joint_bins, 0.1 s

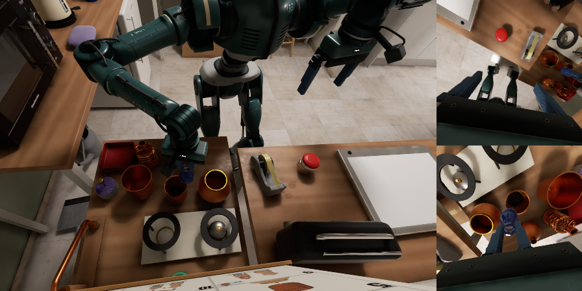R joints 71 73 -71 108 85 -92 63, 411 -373 187, -2 0 -100, -50 -86 1, 25. L joints 122 11 -94 82 -59 97 -107, 416 -12 420, 0 0 -100, 0 -100 0, 110. Torso joints 403. Base. Camera 688 -442 732, -48 29 -83, 37 92 10

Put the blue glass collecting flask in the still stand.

132 121 129 107 127 124 114 39 128 128 128 128 128 128 128 255 128 128 128 128
